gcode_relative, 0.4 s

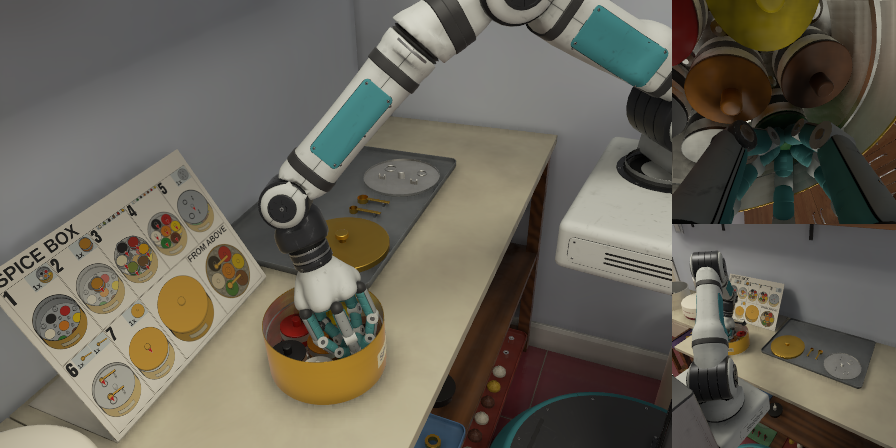R 395 419 65, -39 2 -92, -92 9 39, 10, tips 0 -11 146, 12 -4 147, 9 11 146, -8 10 147, -11 -4 147. Base. Camera 1 960 708, 51 -68 -53, -83 -55 -9

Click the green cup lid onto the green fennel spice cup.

G91 G1 X-2.2 Y0.0 Z-15.2 A0.0 B0.0 C0.0 S0.0
M100 (index) -1.1 0.2 -0.3
M100 (middle) 0.8 -0.5 0.2
M100 (ring) -0.9 -0.7 0.6
M100 (little) 0.2 2.1 -0.1
